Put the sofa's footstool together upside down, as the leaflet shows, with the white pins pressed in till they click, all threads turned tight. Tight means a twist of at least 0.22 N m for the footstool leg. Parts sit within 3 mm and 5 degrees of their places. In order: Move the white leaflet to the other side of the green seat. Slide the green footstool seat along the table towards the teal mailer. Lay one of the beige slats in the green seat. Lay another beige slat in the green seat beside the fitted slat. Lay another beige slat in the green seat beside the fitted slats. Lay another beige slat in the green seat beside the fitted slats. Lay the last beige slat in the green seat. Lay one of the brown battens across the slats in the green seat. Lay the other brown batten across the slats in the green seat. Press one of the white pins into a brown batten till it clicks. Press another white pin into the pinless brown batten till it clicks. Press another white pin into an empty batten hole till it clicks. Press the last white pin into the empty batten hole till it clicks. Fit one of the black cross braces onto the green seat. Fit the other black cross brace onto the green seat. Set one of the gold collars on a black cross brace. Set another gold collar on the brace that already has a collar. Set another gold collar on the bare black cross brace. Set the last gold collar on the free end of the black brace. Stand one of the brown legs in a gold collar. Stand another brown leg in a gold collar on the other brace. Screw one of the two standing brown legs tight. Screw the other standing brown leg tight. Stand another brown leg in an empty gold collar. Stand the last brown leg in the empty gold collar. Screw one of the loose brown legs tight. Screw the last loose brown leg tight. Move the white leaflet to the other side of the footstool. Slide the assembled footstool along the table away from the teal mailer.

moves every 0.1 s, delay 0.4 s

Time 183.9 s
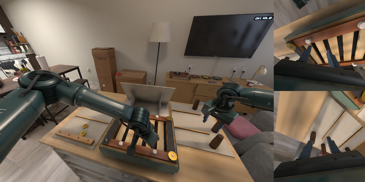C531 R601601329514599507449501586050e631532262 L514611316520595522429499570051e432533309

L448503523500489500500e463499479
L448503523500489500500e466499478
L448502523500488501500e469500478
L448502523500488501500e473502479
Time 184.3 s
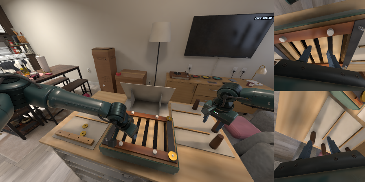C531 R601601329514599507449502586050e631532262 L492612325516596525418499557051e413533302

L448503522500489500500e476502479
L448503522500489500500e477505479
L448502523500488500500e482505482
L448502523500488500500
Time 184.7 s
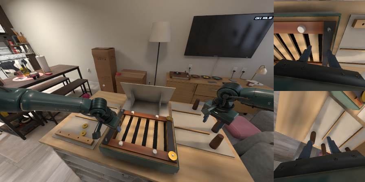C531 R601601329514599507449502586050e631532262 L469613335512596527410499543051e398533293

L448502523500489501500
L448503522500489501500
L448504522500488500500
L448508522501488500500
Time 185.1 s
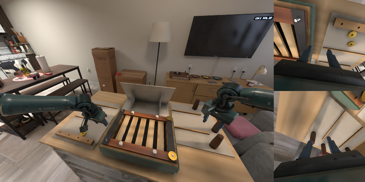C531 R601601329515599507449502586050e631532262 L444614346507596529403500525051e387535283

L452513521501489500500e499507500
L462527516500492500500e504510507
L474539512500495501500
L486540506500497501500
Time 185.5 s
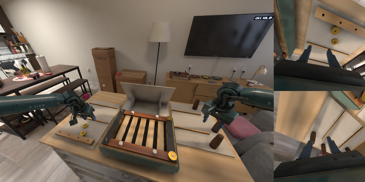C531 R601601329514599507449502586050e631532262 L422616355502596529400500508051e384538279

L495531502
L500517500
hold
hold
